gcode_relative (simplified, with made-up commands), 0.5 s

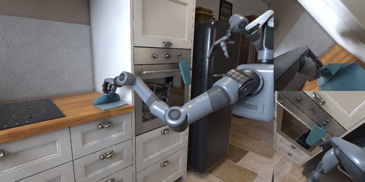R 343 -130 1216, 0 0 -100, 100 0 0, 96, tips 17 -13 122, 29 106 123, 6 107 125, -18 107 121. L 723 497 1000, 55 15 -82, -82 -7 -57, 0, tips 16 -31 124, 24 -49 124, 6 -45 124, -13 -47 121. Camera -194 946 1201, 79 -58 -19, -60 -80 -1

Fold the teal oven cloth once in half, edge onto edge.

T2 G91 G1 X-15.1 Y-1.7 Z13.9 A13.3 B-1.2 C11.8 S0.0
